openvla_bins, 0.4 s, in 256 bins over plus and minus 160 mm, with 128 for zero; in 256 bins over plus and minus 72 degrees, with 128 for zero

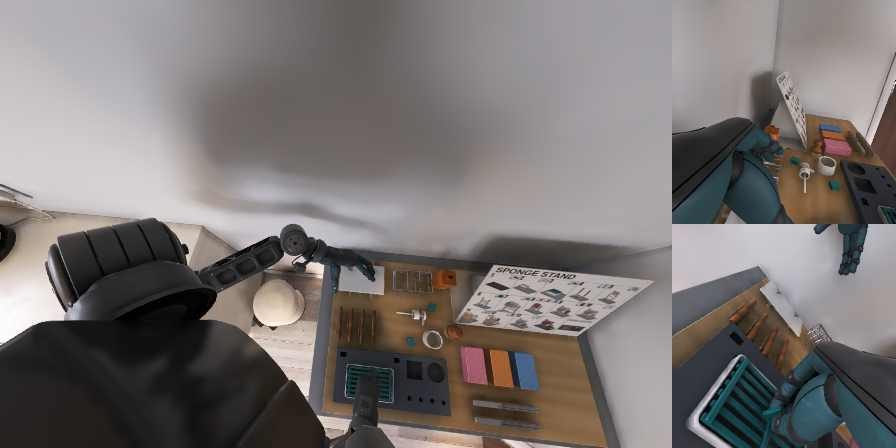R 102 488 682, 33 35 88, 15 -94 31, 0, tips 15 38 124, 23 53 126, 6 54 125, -10 43 56. L 50 176 659, 31 85 43, -94 34 2, 96, tips 15 12 123, 21 -106 124, 4 -106 125, -13 -107 122. Base. Camera 887, 0 -39 -92

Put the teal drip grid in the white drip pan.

127 131 135 128 128 128 0 128 128 128 128 128 128 128 128 128 128 128 128 128 128 128 128 128 128 255 128 128 128 128 128 128 128 128 128 128 128 128 128 128 128
